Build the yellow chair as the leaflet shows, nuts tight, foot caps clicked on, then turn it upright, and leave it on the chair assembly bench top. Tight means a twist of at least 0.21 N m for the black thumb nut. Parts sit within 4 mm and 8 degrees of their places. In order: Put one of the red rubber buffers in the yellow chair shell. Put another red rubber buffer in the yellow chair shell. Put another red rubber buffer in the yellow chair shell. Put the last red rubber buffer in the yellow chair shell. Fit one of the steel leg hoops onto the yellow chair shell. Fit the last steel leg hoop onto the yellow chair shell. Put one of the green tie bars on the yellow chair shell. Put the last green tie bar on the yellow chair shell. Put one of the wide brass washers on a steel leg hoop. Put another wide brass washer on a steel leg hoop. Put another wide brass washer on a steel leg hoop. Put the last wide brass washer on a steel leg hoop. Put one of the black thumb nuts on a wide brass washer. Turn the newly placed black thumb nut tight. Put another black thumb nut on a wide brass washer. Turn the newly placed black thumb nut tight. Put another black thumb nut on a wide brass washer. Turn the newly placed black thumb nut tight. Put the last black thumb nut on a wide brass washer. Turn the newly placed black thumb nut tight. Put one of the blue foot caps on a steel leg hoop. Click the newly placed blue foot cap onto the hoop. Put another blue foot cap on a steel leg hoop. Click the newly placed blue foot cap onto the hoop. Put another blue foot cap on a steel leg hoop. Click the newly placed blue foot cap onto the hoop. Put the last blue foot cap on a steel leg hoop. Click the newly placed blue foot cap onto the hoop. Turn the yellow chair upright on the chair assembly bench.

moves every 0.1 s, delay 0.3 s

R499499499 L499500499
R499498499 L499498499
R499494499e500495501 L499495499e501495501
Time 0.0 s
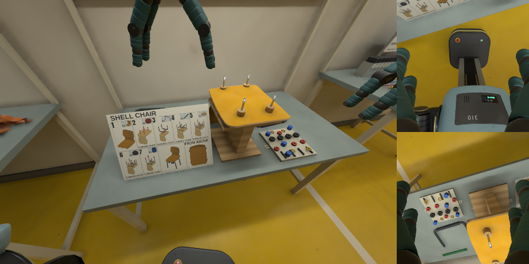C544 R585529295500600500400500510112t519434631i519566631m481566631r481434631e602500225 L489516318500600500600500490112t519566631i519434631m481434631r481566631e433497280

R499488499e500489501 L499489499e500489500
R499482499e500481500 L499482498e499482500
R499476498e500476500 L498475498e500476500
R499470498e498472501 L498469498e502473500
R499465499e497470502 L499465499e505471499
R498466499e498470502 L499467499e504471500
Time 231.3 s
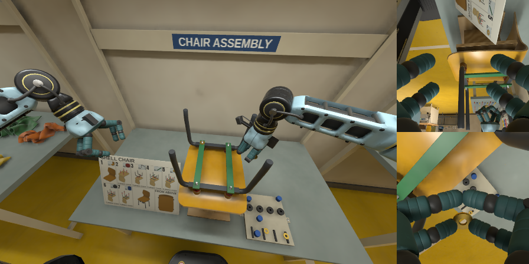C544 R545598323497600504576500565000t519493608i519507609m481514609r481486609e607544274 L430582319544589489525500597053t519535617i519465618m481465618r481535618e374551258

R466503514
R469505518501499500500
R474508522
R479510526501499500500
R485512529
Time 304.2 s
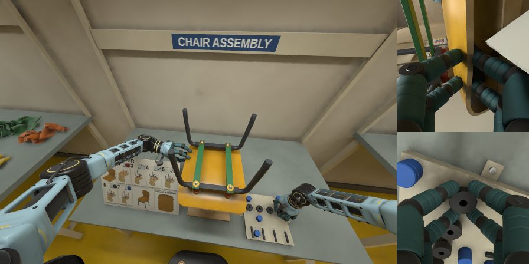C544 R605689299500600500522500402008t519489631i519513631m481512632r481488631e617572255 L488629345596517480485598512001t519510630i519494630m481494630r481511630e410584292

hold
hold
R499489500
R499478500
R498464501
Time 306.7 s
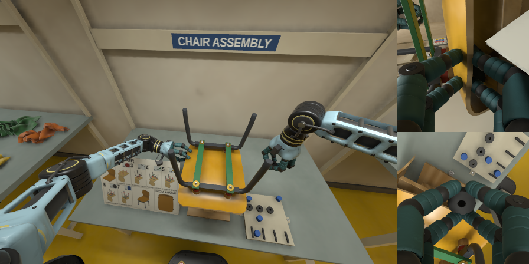C544 R567604317501600500542500409004t520491630i519511630m481506629r481493629e618545258 L488628345596517480485598512000t519510630i519494630m481494630r481511630e410584292

R425494509500495501500i501482491m501488494r501512494
R425498509500495501500i501482491m501488494r501512494
R426500512500495501500i501482491m501488494r501512494
R428503518501495501500i501482491m501488494r501512494
R431506526501495501500i501481491m502488494r502512494
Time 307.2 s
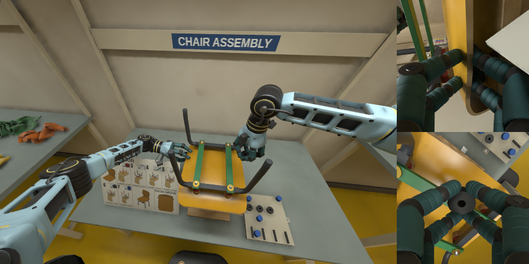C544 R539597322501600499548499412004t520491630i519511630m481506630r481493630e604540276 L488629345596517480485598512001t519510630i519493630m481494630r481511630e410584292

R439510536501495501500i502481491m502488494r502512494
R449511542501496501500i502482491m502488494r502512494
R461511540501497501500i502482491m502488494r502512494
R472509533i502482491m502488494r502512494
R484507521i502482491m502488494r502512494
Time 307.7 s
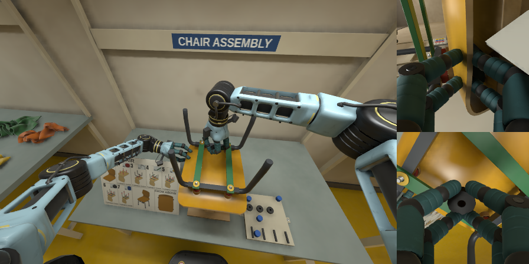C544 R515598330501600499554499416003t520491630i519510630m481506630r481493630e580540291 L488629345596517480485598512001t519510630i519493630m481494630r481511630e410584292

R493504511502499500500i502482490m502488494r502512494
Ri502482490m502488494r502512494
Ri502482490m502489494r502512494
Ri502482491m502489494r502512494
Ri502482491m502489494r502512494
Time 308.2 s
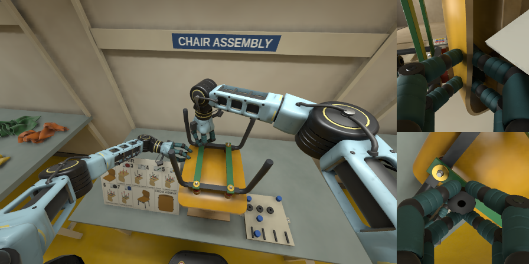C544 R504602342500600499556499417003t520491630i519510630m481506630r481493630e564543295 L488629345596517480485598512001t519510630i519493630m481494630r481511630e411584291

Ri502482491m502489494r502512494
Ri502482491m502489495r502512495
R501500500i502482491m502489495r502512494
Ri502482491m502489495r502512494
Ri502482491m502489495r502512494
Ri502482490m502489494r502512494
Ri502482490m502489494r502512494 Lt500473483m500534475r500461468
Ri502482491m502489495r502512495
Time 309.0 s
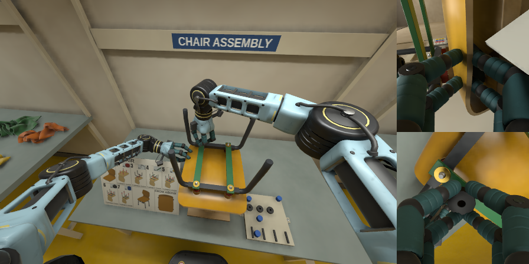C544 R504602343500600500556500417003t519491630i519510630m481507630r481493630e564543295 L488629345596517480485598512001t519510630i519493630m481494630r481511630e410584291

Ri502482491m502489495r502512494
R500500503i502482491m502489495r502512494
R500501511i502482491m502489495r502512494
R500503517i502482490m503489494r503512494
R499505521i502482490m503489494r503512494
R500506518i503482491m503489495r503512495
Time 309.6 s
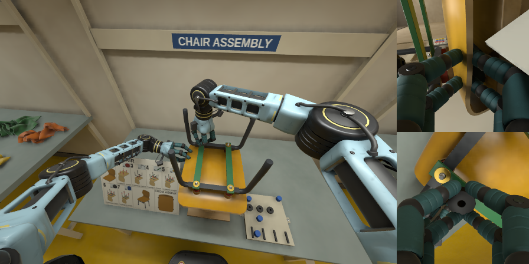C544 R504602343500600500556500417003t519491630i519510630m481507630r481493630e564543295 L488629345596517480485598512001t519510630i519493630m481494630r481511630e410584291

R500505512i503482491m503489495r503512494
R500505506i503482491m503489495r503512494
R500505502i503482491m503489495r503512494
R500506500i503482491m503489495r503511494
R500506499i503482490m503489494r503511494
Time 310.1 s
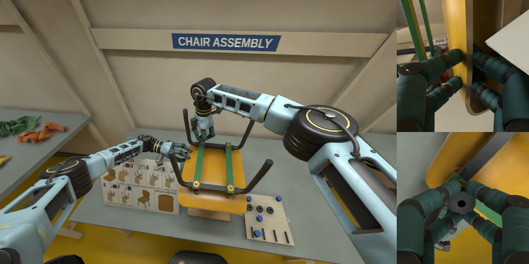C544 R504604350500600499556499417003t519491630i519510630m481507630r481493630e558546295 L488629345596517480485598512001t519510630i519493630m481494630r481511630e411584291

R500507499i503482491m503489495r503511495
R500507499i503482491m503489495r503511495
R500506499i503482490m503489495r503511494
Ri503482490m503489495r503512494
Ri503482490m503489495r503512494
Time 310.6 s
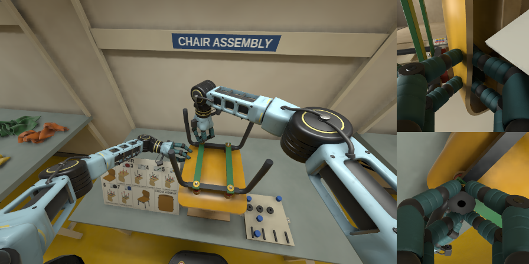C544 R504607351500600500556500417003t519491630i519510630m481506629r481493630e557547296 L488629345596517480485598512001t519510630i519493630m481494630r481511630e410584291

Rt498511495i503482491m503489495r503512494
Ri503482491m503489495r503512494
Ri503482491m503489495r503512494
R501500499500502500500t498514493i503478488m503485492r503516492
R501500499500509500500t498522487i503467478m503473483r503527482 Li500533477r500460467
R501500499500519500500t498525484i502464473m503469478r503532477
R501500499500537500500i502466474m503469477r503532476
R501500499500552500500i502468474m503469477r503532476
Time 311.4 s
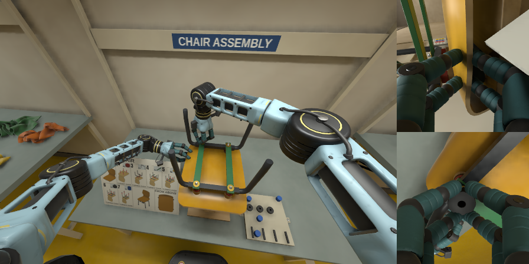C544 R504608351500600500556500417002t519491630i519510629m481507630r481493629e557548296 L488629345596517480485598512001t519510630i519493630m481494630r481511630e411584292

R501499499500563500500t499522486i500468476m500467474r500532474
R501499500500568500500
R501499500501570500500
R502499500501569500500
R502499500501559500500
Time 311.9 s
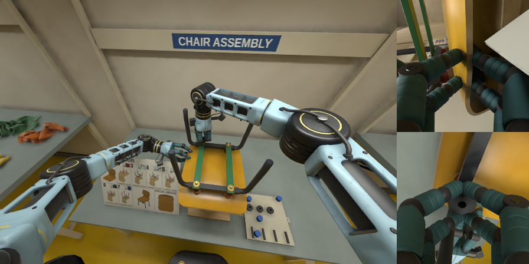C544 R504608351500600500511500401000t520494628i519506628m481504629r481496628e557547296 L488629345596517480485598512001t519510630i519493630m481494630r481511630e411584291

R502499500500545500500m500470475r500531475
R502499500500528500500t499515491i500476484m500478484r500523484
Rt499501499i500494497m500497497r500504497
Rt498490502i500508502m500512502r500489502
Rt498489503i500510503m500513503r500487503
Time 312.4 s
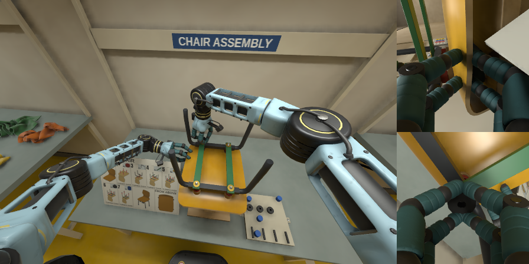C544 R504608351500600500432500426000t520494628i519506628m481503628r481496628e557547296 L488629345596517480485598512001t519510630i519493630m481494630r481511630e411584291

Rt499489503i500510503m500514503r500487503
Rt499493502i500508502m500511502r500489502
Rt499499500i500506501r500497500
R500500498500499500500i500501500m500499500r500501500
R500499498500491500500t500502500i500498500
